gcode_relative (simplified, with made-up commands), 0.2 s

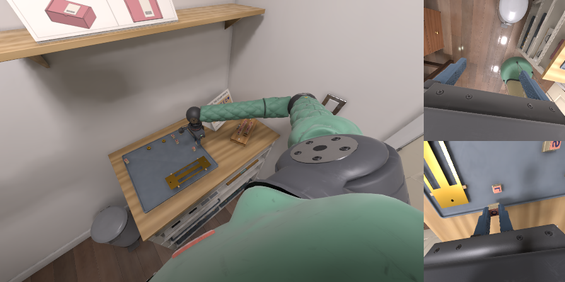R 634 -344 88, 0 0 -100, 100 -2 0, 18. L 522 506 284, 0 0 -100, 0 -100 0, 110. Base. Head -38 49. Camera 121 -47 782, 50 -41 -76, -62 -78 0

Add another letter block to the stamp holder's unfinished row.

T1 G91 G1 X-18.3 Y-53.2 Z-0.1 A0.3 B0.4 C4.8 S8.8
